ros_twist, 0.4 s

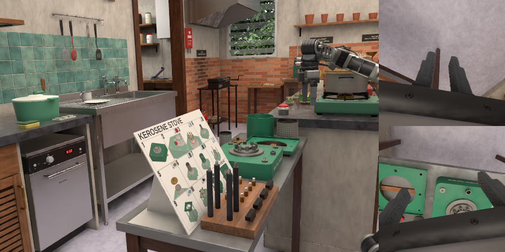R 403 -233 1028, 0 0 -100, 0 100 0, 110. L 318 312 995, 0 0 -100, 0 100 0, 24. Base. Camera 773 1103 1207, 8 -98 -20, -100 -8 -4

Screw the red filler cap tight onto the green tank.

right_twist: {linear: {x: 0.000, y: 0.000, z: 0.000}, angular: {x: 0.00, y: 0.00, z: 0.00}}
right_gripper: {position: 0.110}
left_twist: {linear: {x: -0.001, y: 0.000, z: -0.001}, angular: {x: 0.00, y: 0.00, z: 0.00}}
left_gripper: {position: 0.024}
cmd_vel: {linear: {x: 0.006, y: 0.000}, angular: {z: -0.039}}
